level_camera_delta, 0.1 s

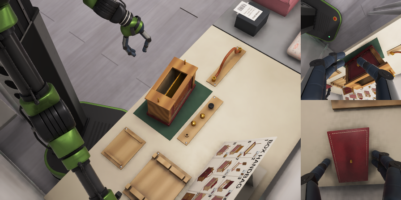R -203 1243 236, 1 100 0, 79 -1 -61, 101, tips 0 -60 146, 12 58 147, -12 58 147. L -92 1085 868, 16 96 -24, 98 -12 18, 28, tips 0 23 145, 12 -22 146, -12 -22 146. Base. Camera 2039, -4 86 50, 100 4 0

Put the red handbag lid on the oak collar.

R500501500500500500478t500511500i500489500m500488500 L500500500500500500501t500499500i500500500m500500500
